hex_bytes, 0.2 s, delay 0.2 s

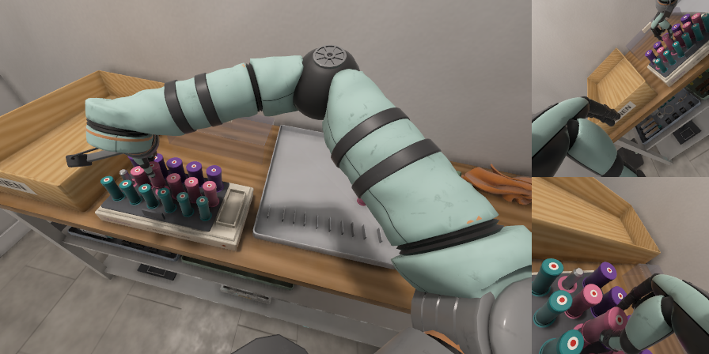R -229 360 340, 1 100 0, -33 0 94, 14, tips 13 21 104, 13 59 105, 6 37 54. L -537 204 25, 0 100 0, -6 0 -100, 81, tips 13 10 103, 18 -89 104, 3 -90 105. Base. Head -27 37. Camera 1299, 7 73 68, 100 -9 0

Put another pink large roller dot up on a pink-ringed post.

7FC7FC851800800800FFF800800800800800800800800800800800800800800800000800800800800800800800800800800800800800800
